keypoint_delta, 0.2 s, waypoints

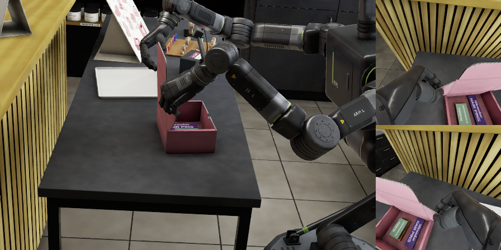R -50 632 1737, 27 79 -55, -96 19 -20, 0, tips 15 39 123, 20 53 125, 4 53 125, -12 51 122, -28 51 109. L 5 632 1460, -6 79 61, 91 -21 36, 0, tips 15 -40 124, 20 -53 125, 4 -54 126, -12 -54 122, -27 -50 109. Base. Camera 1614, 3 43 90, 100 -7 0

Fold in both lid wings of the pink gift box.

R542501509448495472449498490t502514494i500493498m500495498r500496498 L539502513449495499459498486t502483493i500508497m500505498r500504498l500500500 B500501500
